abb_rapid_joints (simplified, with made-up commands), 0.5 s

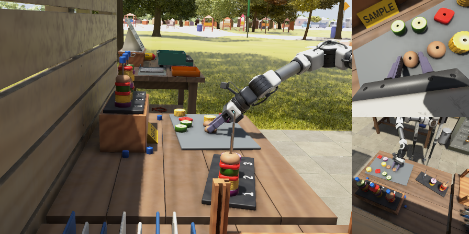R joints 83 97 -106 103 -130 49 71, 790 -362 28, 61 -36 -71, -51 -86 0, 42. Torso joints 571. Base. Camera 1359 780 403, -34 -90 -26, -94 34 3
MoveAbsJ [83.5,97.5,-105.7,102.7,-130.1,49.0,70.8], v10, fine, tool0;
g_MoveTo 41.8;
Set_torso [571.1];
Set_base [0.0,0.0,0.0];

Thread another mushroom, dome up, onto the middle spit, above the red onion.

MoveAbsJ [84.0,100.1,-103.4,103.4,-126.1,50.1,69.1], v40, fine, tool0;
g_MoveTo 39.0;
Set_base [-0.1,0.1,0.0];
